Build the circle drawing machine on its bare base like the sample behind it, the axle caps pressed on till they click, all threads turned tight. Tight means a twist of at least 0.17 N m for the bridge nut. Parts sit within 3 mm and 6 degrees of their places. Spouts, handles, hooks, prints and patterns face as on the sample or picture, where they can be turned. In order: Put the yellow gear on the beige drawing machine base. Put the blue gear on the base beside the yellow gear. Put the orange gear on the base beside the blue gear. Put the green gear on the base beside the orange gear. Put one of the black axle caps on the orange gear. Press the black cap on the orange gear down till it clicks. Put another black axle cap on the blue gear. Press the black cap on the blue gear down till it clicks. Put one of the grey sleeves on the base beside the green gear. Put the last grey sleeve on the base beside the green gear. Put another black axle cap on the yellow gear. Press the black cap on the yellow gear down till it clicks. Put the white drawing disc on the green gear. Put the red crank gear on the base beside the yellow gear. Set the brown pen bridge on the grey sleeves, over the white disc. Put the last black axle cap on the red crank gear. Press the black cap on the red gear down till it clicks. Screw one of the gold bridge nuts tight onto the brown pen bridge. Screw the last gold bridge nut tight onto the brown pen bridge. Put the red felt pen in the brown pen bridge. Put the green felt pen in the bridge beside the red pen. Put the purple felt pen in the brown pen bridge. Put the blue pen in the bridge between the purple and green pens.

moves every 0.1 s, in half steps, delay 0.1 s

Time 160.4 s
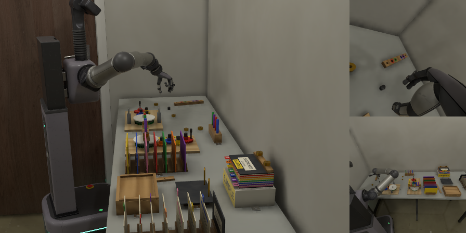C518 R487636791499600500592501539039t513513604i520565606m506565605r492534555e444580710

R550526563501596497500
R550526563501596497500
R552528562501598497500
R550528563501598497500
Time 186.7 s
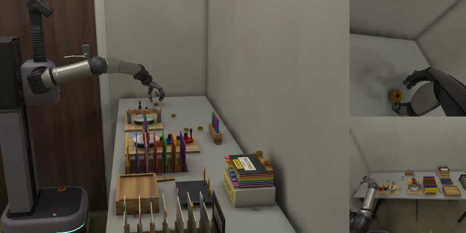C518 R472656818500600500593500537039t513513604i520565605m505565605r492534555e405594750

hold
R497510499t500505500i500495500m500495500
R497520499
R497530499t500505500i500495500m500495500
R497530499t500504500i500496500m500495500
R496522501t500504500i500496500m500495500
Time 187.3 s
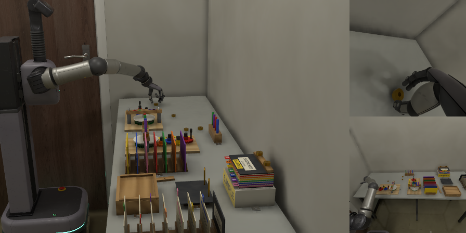C518 R472658817500600500593500537030t513518604i520560605m505560605r492534555e406595750

R497512502t500504500i500496500m500495500
R498504501t500504500i500496500m500495500
Rt500504500i500496500m500495500
Rt500499500i500495500m500501500
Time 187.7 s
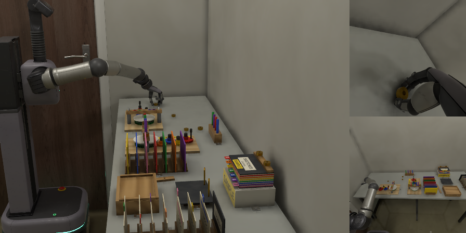C518 R472661817500600500593500537021t513521605i520555605m505555605r492534555e406596751

Rt500503499i500499500m500499499
R498490501t500508498i499499499m500497498r500500499
R498474501r500500497
R498446501t501506499m500497499
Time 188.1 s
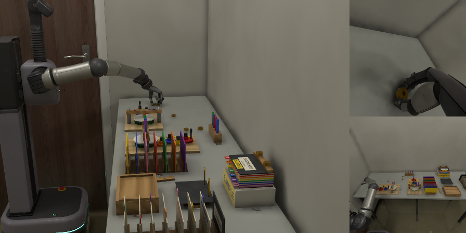C518 R472661817500600500593500537020t513521604i520554605m505554605r492534555e406596751

R498416501t501506499i500497499
R497394499r500500498
R497382499m500496499r500500498
R497390499t500507499r500500498
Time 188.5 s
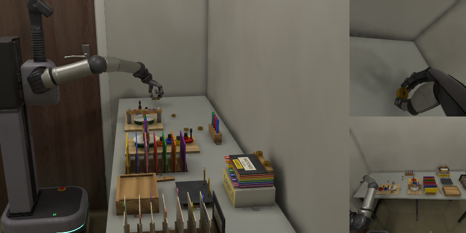C518 R472650817500600500593500537019t513522604i520554605m505554605r492534552e405592750

R498410501r500501498
R498438501
R498464501
Rt501507498r500501499
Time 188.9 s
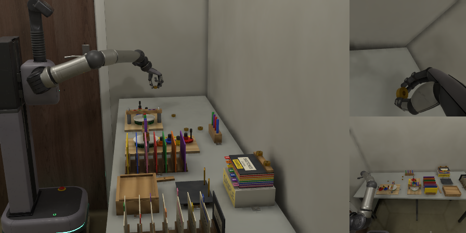C518 R472635817500600500593500537019t513522605i520554605m505554605r492535549e403586749

hold
Rr500501499
Rt501508498r500500499
hold
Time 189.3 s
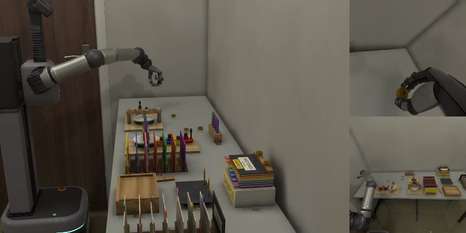C518 R472633817500600500593500537019t513523604i520554605m505554605r492536548e403586750

Rm500495498r500500499 B502495500
Ri499496499 B506487500
R499500498 B511477500
B515468501
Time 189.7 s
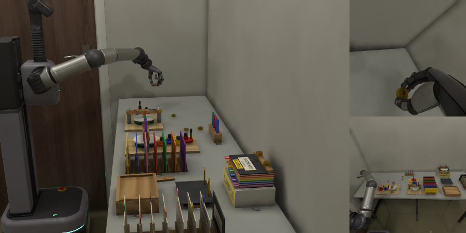C518 R473633816500600500593500537019t513523604i520554605m506554605r492536547e404586748

Rt500509498 B519459501
B522452501
B525447500
B527442500
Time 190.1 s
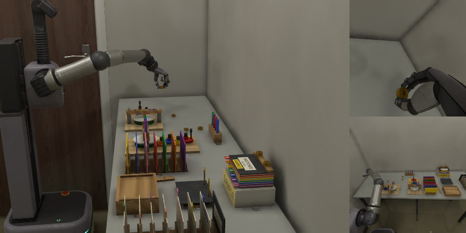C518 R482633801500600500593500537019t513523604i520554605m506554605r492536547e413586733

B528438501
B529436501
B530436501
B529437500
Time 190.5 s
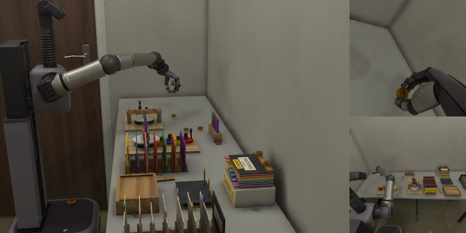C518 R497633777500600500593500538019t513523604i520554605m506554605r492536547e428586709

B528440501
B526443501
B524449501
B521455500
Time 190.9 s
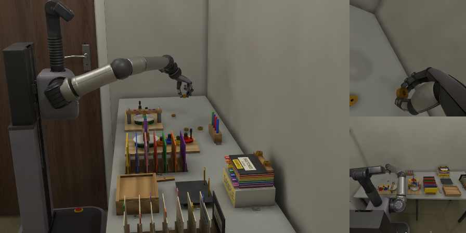C518 R512633753500600500593500538019t513523604i520554605m506554605r492536547e443586685

B517463500
B513471500
B509480500
B505490500
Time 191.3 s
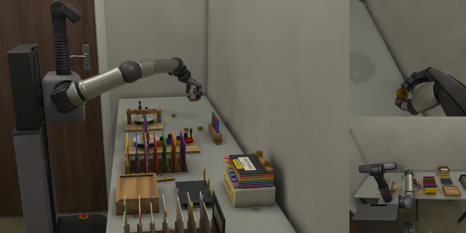C518 R522634738500600500593500538019t513523604i520554605m506554605r492536547e453586670

hold
hold
hold
hold
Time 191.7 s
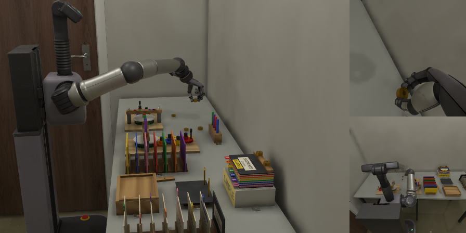C518 R523633736500600500593500538019t513523604i520554605m506554605r492536547e454586668

hold
hold
R497496502
R494484502
R486472500500496500500
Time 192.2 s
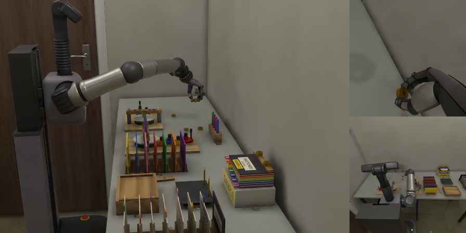C518 R523633736500600500593500538019t513523604i520554605m506554605r492536547e454586668

R456468498500484500500
R420474495500472500500
R389488494500464500500
R371498493500458500500
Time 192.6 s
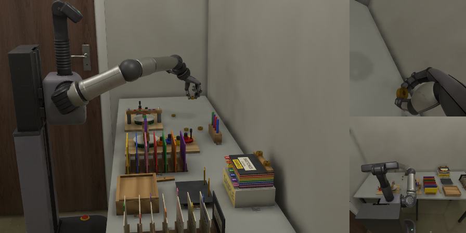C518 R518630736500600500590500544019t513523604i520554605m506554605r492536547e453582663

R364506493500456500500
R361510492500454500500
R364514493500454500500
R374518493499458503500
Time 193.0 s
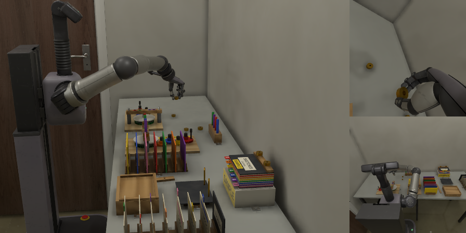C518 R498630734501600500577499563019t513523604i520554605m506554605r492536547e450578650

R404526496499468503500
R437530498499478503500
R468524499
hold
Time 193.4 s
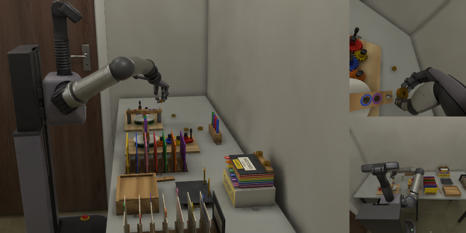C518 R481634733500600500563500577018t513523604i520554605m506554605r492536547e448577643

hold
hold
R498500501
hold
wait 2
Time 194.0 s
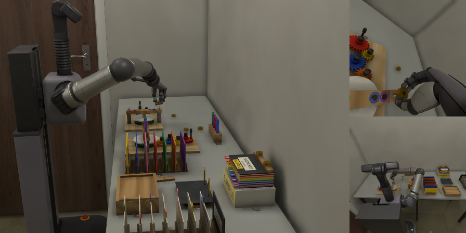C518 R479636733499600500562500579018t513523604i520554605m506554605r492536547e449578642

R498500504
hold
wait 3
R500506500499500498500
R500514500t502509498m499495498
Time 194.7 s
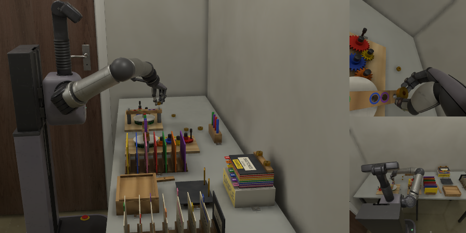C518 R479636733499600500562500579018t513523604i520554605m506554605r492536547e449578643

R500524500
R500528500
R498522501
hold
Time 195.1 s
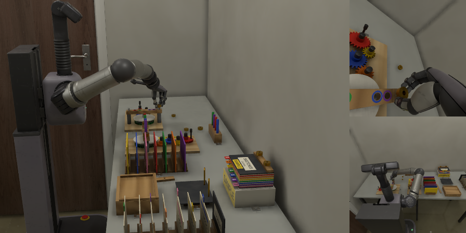C518 R479640733500600500562500579018t514523604i520554605m505553605r492536547e449579643

hold
hold
R498500501500502500500t500510497
R498500501500504500500t500513497i499494499m500493498
R498500501500518500500t500513496
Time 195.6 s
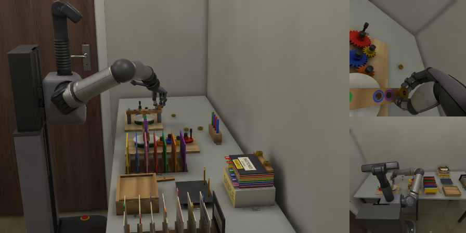C518 R479640733500600500562500578018t514523604i520554605m504554605r492536547e450579643

R499500503499536498500
R498500501499572498500
R498502501500604500500
R498500501500626500500
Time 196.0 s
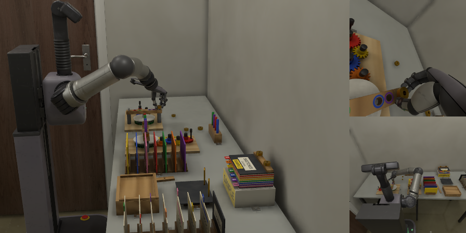C518 R479640733500600499579500562017t512524604i520554605m504554605r492536547e449576646

R501500502502638499500
R501500502499642498500
R500500500499636498500
R498500501499600498500
